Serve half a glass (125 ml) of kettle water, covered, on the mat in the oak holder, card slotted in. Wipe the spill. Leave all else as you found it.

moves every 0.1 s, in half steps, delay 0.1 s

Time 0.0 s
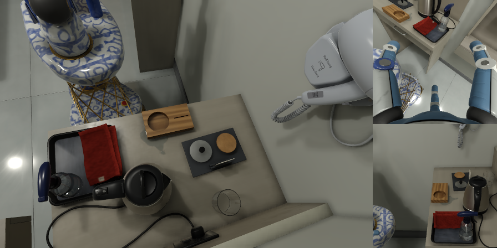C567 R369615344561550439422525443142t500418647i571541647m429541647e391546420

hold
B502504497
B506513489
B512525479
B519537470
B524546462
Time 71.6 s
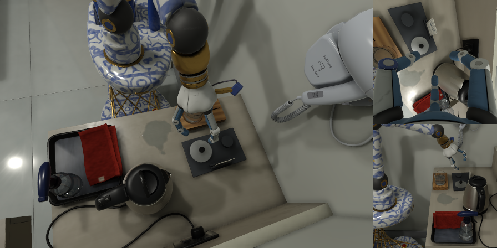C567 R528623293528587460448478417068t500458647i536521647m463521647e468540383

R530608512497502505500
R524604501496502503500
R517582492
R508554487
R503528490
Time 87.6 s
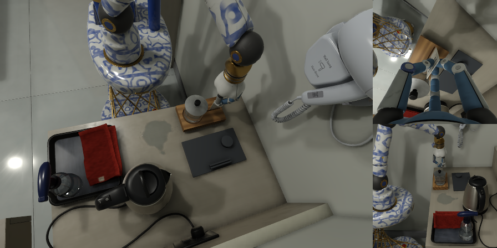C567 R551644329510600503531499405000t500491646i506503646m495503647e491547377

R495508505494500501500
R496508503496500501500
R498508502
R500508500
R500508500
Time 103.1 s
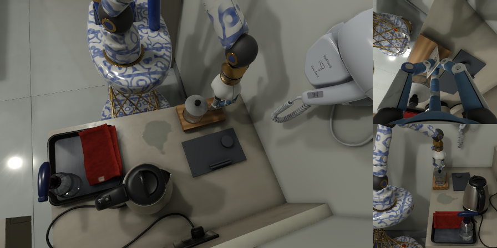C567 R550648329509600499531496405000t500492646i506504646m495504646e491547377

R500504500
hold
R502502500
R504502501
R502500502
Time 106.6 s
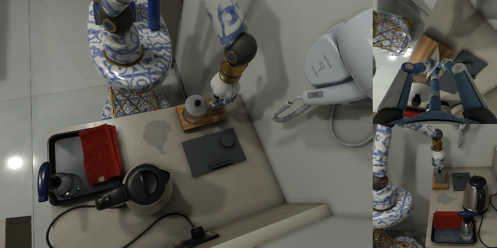C567 R549648330508600499531497405000t500492646i506504646m495504646e491546378

R500504500497500510500
R505506503497500510500
R506508503497500508500
R500500500500500500500
hold
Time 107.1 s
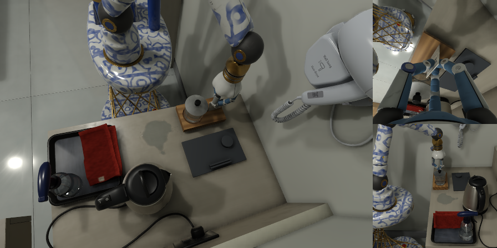C567 R549648330500600497531497405000t500492646i505504646m495504646e494548378

hold
hold
hold
hold
R500500500500500502500
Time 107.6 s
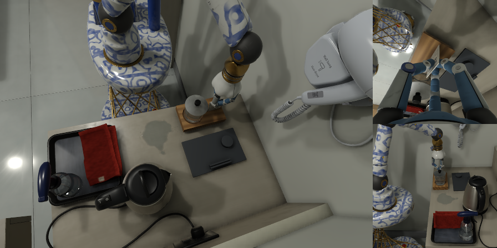C567 R549648330502600497531497405000t500492646i506504646m495504646e493547378

R498496500
R498494500
R496496499
R496500499
R496502499
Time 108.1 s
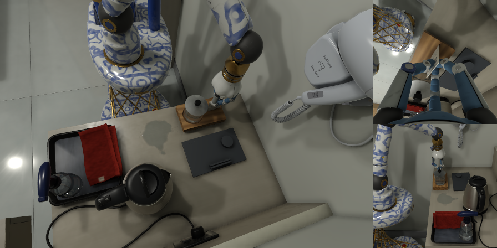C567 R548647330501600497531497405000t500492646i506504646m495504646e493547378

R498504498
R500506500
R500508500498500502500
R502508502499500504500
R504506501497500506500
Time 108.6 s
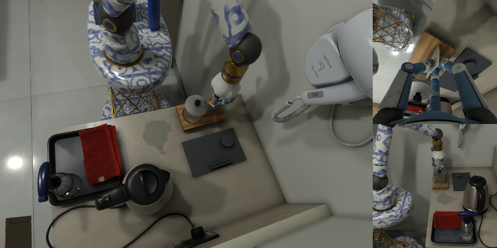C567 R548649330501600497531497405000t500492646i506504646m495504646e493547378

R506506503497500508500
R505508503497500508500
R504510501497500506500
R502510500499500506500
R502512500499500504500
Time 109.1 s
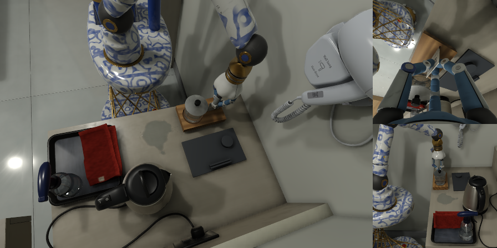C567 R549651330493600495531497405000t500492646i506504646m495504646e498550378

R502512502499500504500
R498498500500500500500
hold
hold
hold
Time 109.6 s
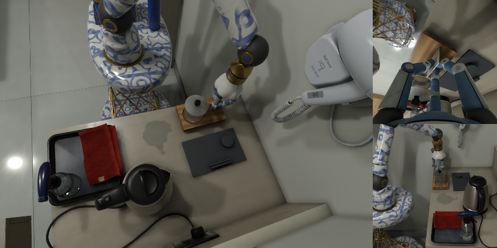C567 R549651330493600494531497405000t500492646i506504646m495504646e498550378

hold
hold
Rt500511494i487492491m514491490
Rt500503499i497498498m504498498
Rt500499500i501500500m499500500
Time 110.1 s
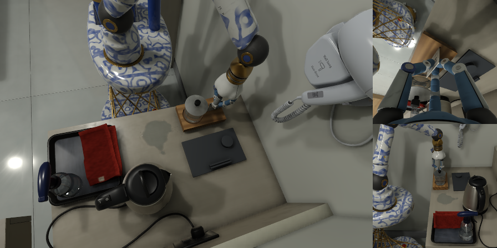C567 R549651330493600494531497405000t500491646i506504646m495504646e498550378

Rt500499500i501500500m499500500
Rt500498499i501500499m498500499
Rt500498499i501501499m498501499
Rt500493500i506503500m492504500
Rt500487500i511506500m488507500
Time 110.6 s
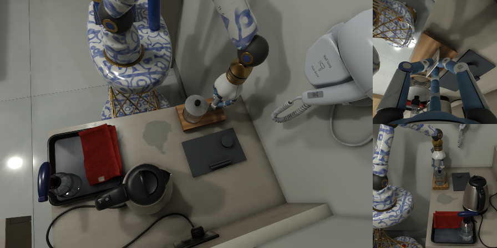C567 R549651330493600494531497405008t500486646i509506646m491506646e498550378

Rt500484501i515508501m484508501
Rt500483501i516509501m483509501
Rt500483500i517510500m483509500
Rt500486500i514508500m486508500
Rt500492500
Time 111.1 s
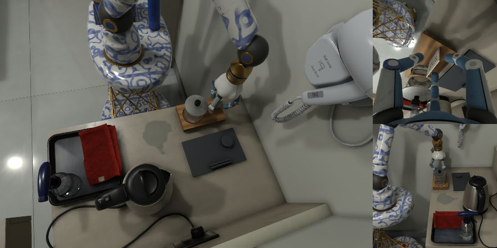C567 R549651330493600494531497405055t500463647i530517646m470518647e498550378

Rt500497500
hold
hold
R498498500
R498494500
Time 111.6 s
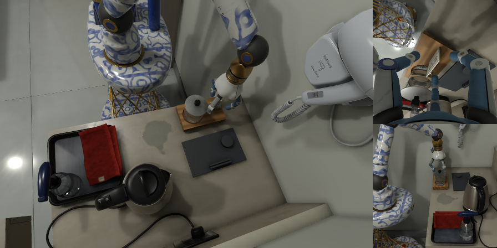C567 R549651330493600494531497405068t500458647i536521646m464521647e498550378

R500486500
R500476500
R500462498
R496442499
R487428494500504498500
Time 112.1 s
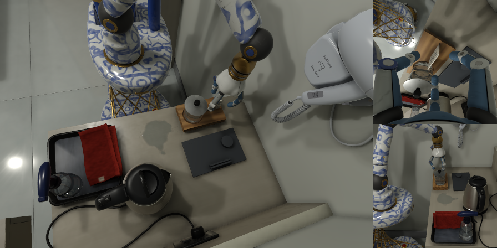C567 R549645330493600494531497405068t500458647i536521646m464521647e496549379

R459432480495516495500
R433444467491528491500
R418460461490534489500
R413472458488536490500
R413484456488536490500
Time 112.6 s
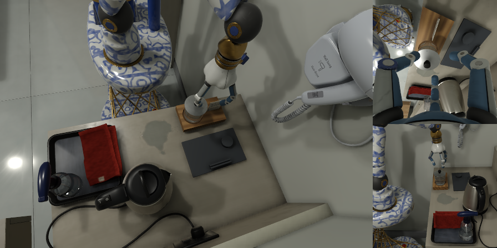C567 R535630323499599489510489401068t500458647i536521646m464521647e481543382

R415492457488534490500
R413498458488534490500
R413500458488536490500
R413500458488536490500
R413500458488534490500
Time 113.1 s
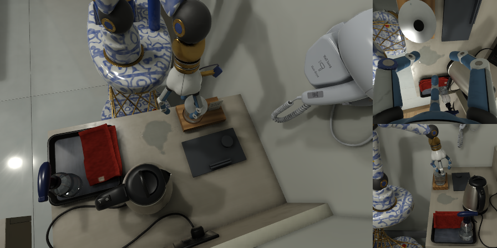C567 R512629312504597478477479405068t500458647i536521646m464521647e463540385

R413500458488536490500
R413498458488536490500
R415498457486536490500
R413500458486536490500e467502511
R413500458488534490500
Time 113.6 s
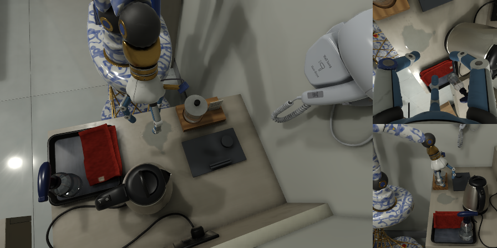C567 R489629301504594466445474421068t500458647i536521646m464521647e453540389

R417500459488534490500
R415502457488536490500
R415506457488536490500
R413510458486536490500
R417518459487534492500
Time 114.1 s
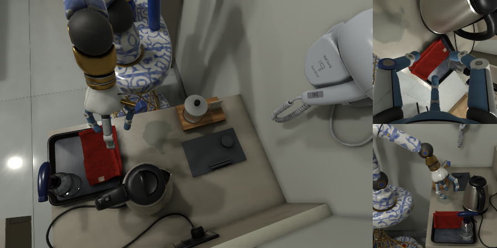C567 R466630290501590456421474445068t500458647i536521646m464521647e450540390

R434532465491528493500
R454544474493520495500
R476542487
R491530495
R500516498
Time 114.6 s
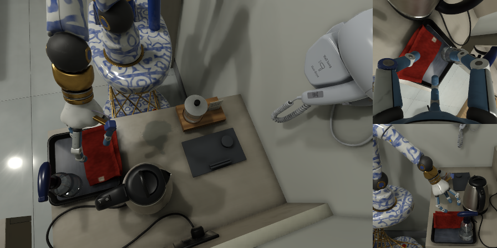C567 R453638284497587450411475462068t500458647i536521646m464521647e457540384

R500506500
hold
hold
hold
hold
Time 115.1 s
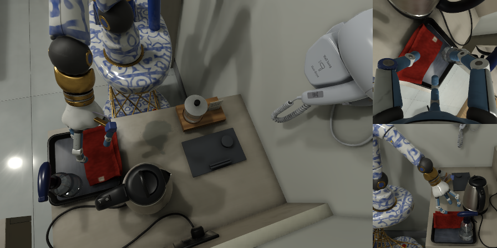C567 R453640284497587450411475462068t500458647i536521646m464521647e459540382

hold
hold
hold
R500510500
R500522500
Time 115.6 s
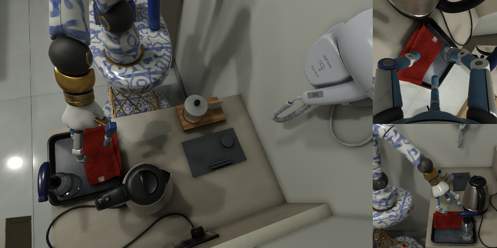C567 R453640284497587450411475462068t500458647i536521646m464521647e459540382

R500538500
R498552500
R498560500
R496558501
R498544502
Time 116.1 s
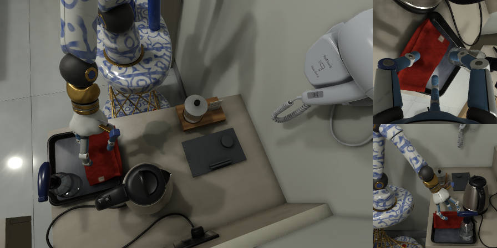C567 R453654284497587450411475462068t500458647i536521646m464521647e466542371

R498528502
R500514502500500500500
hold
hold
hold
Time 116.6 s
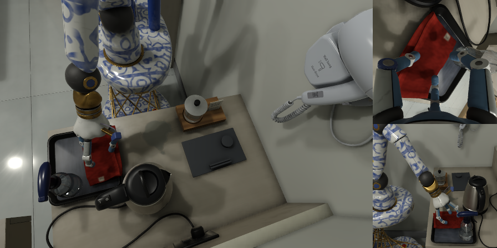C567 R452657284497586450411475462068t500458647i536521646m464521647e465543368

R500500500
R500504500
R500508500
R500510500
R500510500
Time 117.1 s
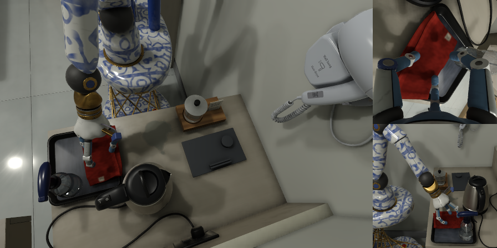C567 R453659284497586450411475462068t500458647i536521646m464521647e464543368

R500510500
R500510500
R500510500
R498510500
R500500500
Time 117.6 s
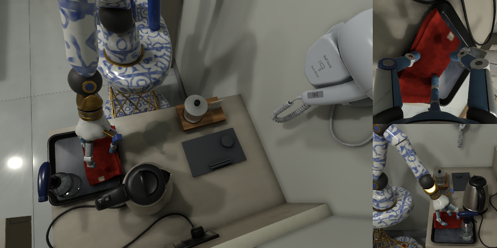C567 R452661284497586450411475462067t500459646i536521646m465522647e461543365

hold
Rm497500500
Rt500498501
Rm497499500
hold
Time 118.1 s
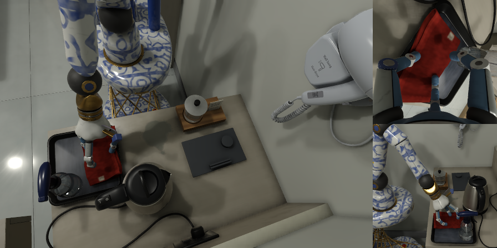C567 R452661284497586450411475462067t500459647i536521646m465521646e461543366

Rt500500501i499500500m499499500
Rt500505500i496498500m503497500
Rm504497500
Rt500506499i496497500
R500502500t500506500i496497500m504497500
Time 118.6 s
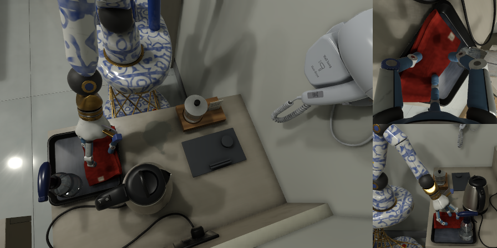C567 R452661284497586450411475462060t500463647i533519647m467520646e461543366

Rt500505500i496497500m504497500
Rt500505500i496498500
Rt500505500i496498500m503497500
Rt500505500i496498500m503497500
Rt500505500i496498500m503497500
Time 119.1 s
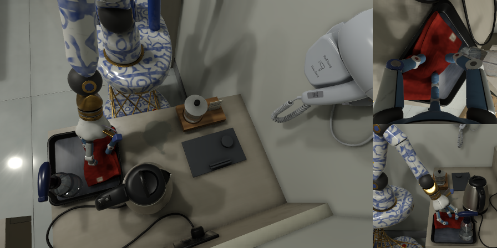C567 R452661284497586450411475462046t500471647i527516646m472517646e461543366

Rt500505500i496498500m503498500
R500502498t500505500i496498500m503498500
Rt500505500i496498500m503498500
R500500500t500505500i496498500m503498500
Rt500505500i496498500m503498500
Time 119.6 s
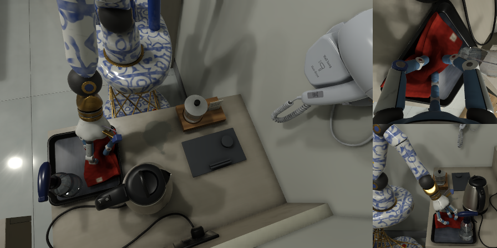C567 R452662284497586450411475462034t500478647i522513646m476514646e460543365

R500500500t500505500i496497500m503497500
R500502498t500505500i496497500m503497500
Rt500506500i496497500m503497500
Rt500506500i496498500m504497500
R500500500t500506499i496498500m504497500
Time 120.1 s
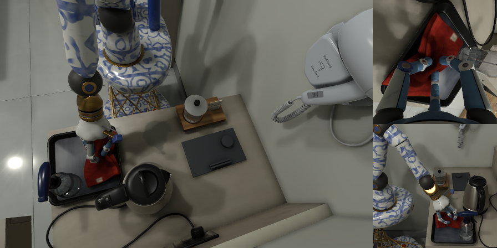C567 R452662284497586450411475462021t500486647i516509647m480512647e460544365

Rt500506499i495498500m504497500
R500502500t500506500i495497500m504497500
Rt500505500i495497500m505496500
Rt500506499i495497499m505496499
Rt500504499i494496499m506495499
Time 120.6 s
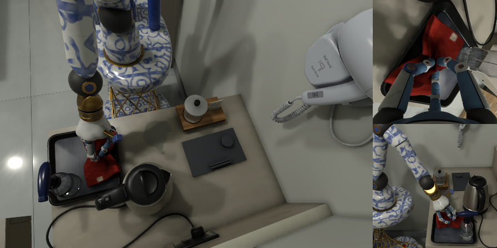C567 R452662284497586450411475462012t500491648i511507648m484511648e460544365

Rt500503499i494496499m502497499
Rt500506497i495496497m505495497
Rt500518490i481488487m520487488
Rt500528482i469482474m532480476
Rt500532477i464478466m536477469
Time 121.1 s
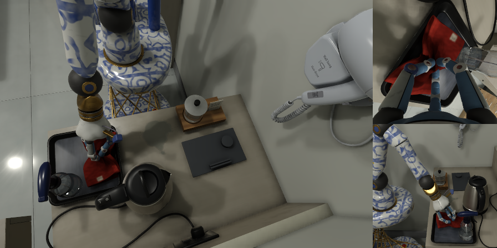C567 R452662284497586450411475462007t500493648i509507648m488510647e460544365

R500502500m534478470
hold
hold
hold
hold
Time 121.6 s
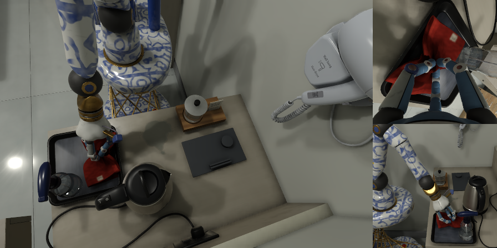C567 R452662284497586450411475462006t500494647i509507647m488510646e459544365

hold
hold
R500502500
hold
hold
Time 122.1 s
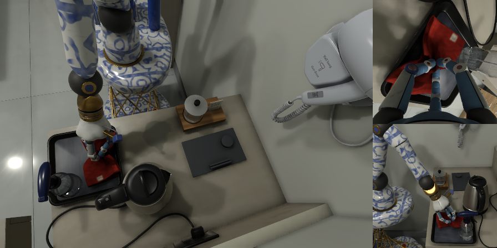C567 R452662284497586450411475462006t500494647i509507647m489510646e459544365

hold
R500502498
hold
R500504500
hold
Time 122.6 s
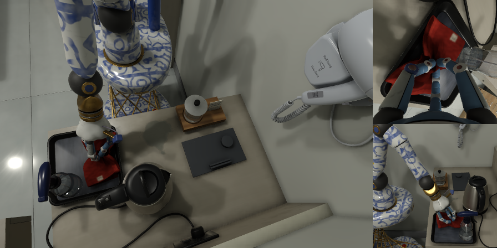C567 R452663284497586450411475462006t500494647i509507647m489510646e459544364

Ri465478467
hold
hold
hold
hold
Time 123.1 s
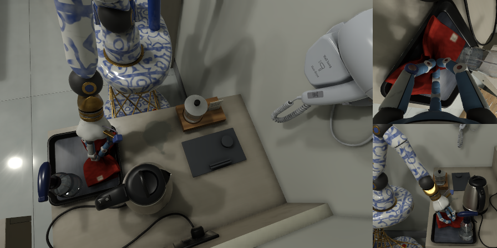C567 R452663284497586450411475462006t500494647i509507647m489510646e458544364

hold
hold
hold
hold
hold
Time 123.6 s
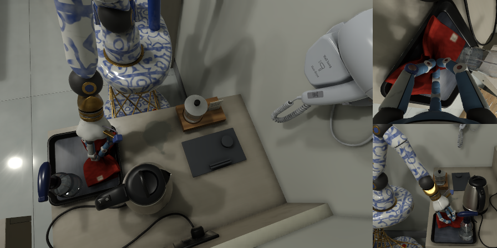C567 R452663284497586450411475462006t500494647i509507647m489510646e458544364

hold
hold
hold
hold
R500504498
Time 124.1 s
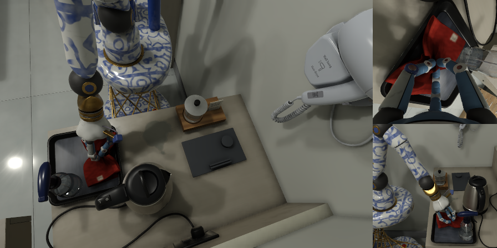C567 R452663284497586450411475462006t500494647i509507647m489510646e458544364

hold
hold
R502502500
hold
hold
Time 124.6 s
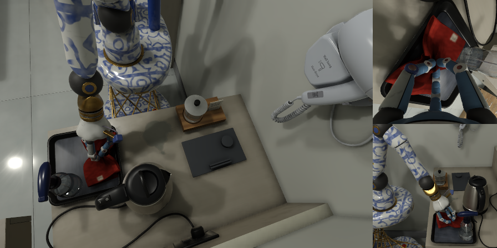C567 R453663284497586449411475462006t500494647i509507647m489510646e458544364

R500494500
R500480498
R502460498
R502442498
R504430501
